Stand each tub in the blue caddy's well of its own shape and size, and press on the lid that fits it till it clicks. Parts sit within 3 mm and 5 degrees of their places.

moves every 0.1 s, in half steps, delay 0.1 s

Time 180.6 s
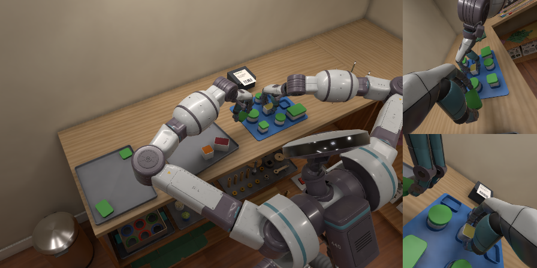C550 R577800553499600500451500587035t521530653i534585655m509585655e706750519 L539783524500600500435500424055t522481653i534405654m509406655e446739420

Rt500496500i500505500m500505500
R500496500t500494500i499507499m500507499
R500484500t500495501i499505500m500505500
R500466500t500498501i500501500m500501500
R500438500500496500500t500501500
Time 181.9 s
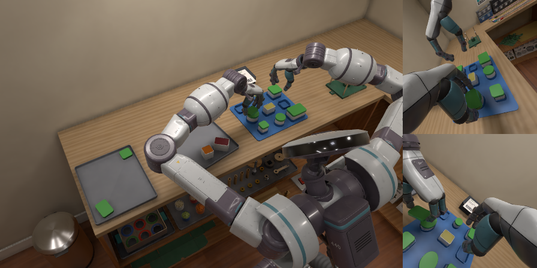C550 R591764559500600501435500576044t521526653i534590655m509590654e718744510 L557785538500600499423499437055t522481653i534405654m509406655e462741442

R600492534497484499500 L586508564502522499500e580514582
R598502535499484498500 L573510555502518499500
R591498535500484500500 L558504546502512499500
R577500527500490500500 L537510529
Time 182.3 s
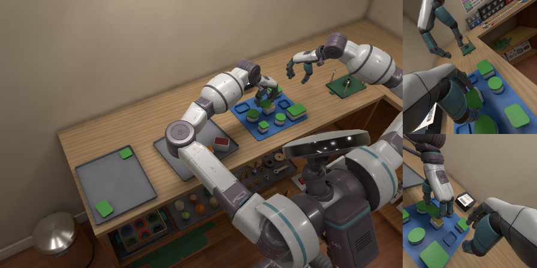C550 R610762565500600500427500568044t521526653i534590655m509590654e726748502 L572786550500600499415499448055t522481653i534405654m509406655e474744454

R561500521 L521510518
R534510512 L505512508
R512514504 L501512502
R501512502
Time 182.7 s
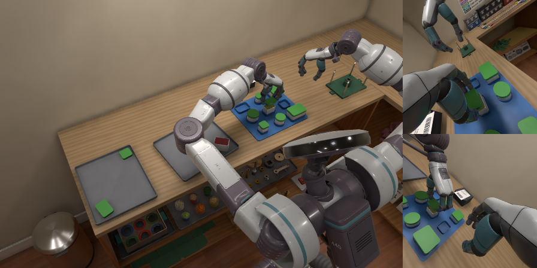C550 R623763570500600500424500565044t521526653i534590655m509590654e732752496 L578789554500600500413500450055t522481653i534405654m509406655e480747459

hold
R499502498500498500500
hold
R500500500 L500502500
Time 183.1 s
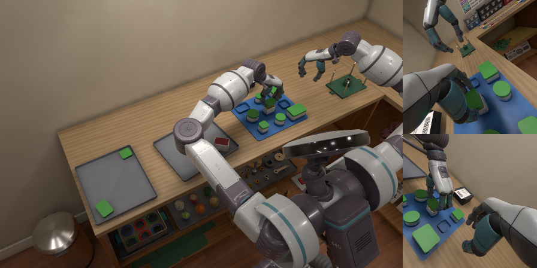C550 R623764570500600500423500564044t521526653i534590655m509590654e732752495 L578789554500600500413500450055t522481653i534405654m509406655e480747459

hold
hold
hold
hold
